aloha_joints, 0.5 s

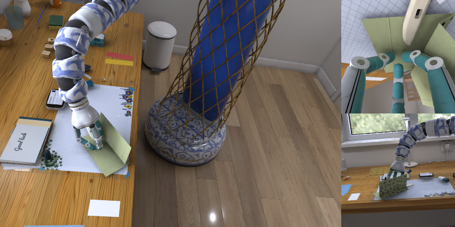R joints 13 27 -16 1 25 -26 -126, 880 141 776, -4 51 -86, -78 52 34, 14, tips 0 -15 146, 13 7 147, -12 8 146. Torso joints 469. Camera 1243 619 1583, -60 -37 -71, -67 72 19
[0.222, 0.472, -0.287, 0.018, 0.436, -0.461, -2.197, 0.10, 0.000, -0.015, 0.146, 0.013, 0.007, 0.147, -0.012, 0.008, 0.146, 0.469]

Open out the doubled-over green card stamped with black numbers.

[0.216, 0.470, -0.283, 0.018, 0.435, -0.461, -2.202, 0.14, 0.000, -0.021, 0.147, 0.016, 0.009, 0.147, -0.016, 0.009, 0.146, 0.469]
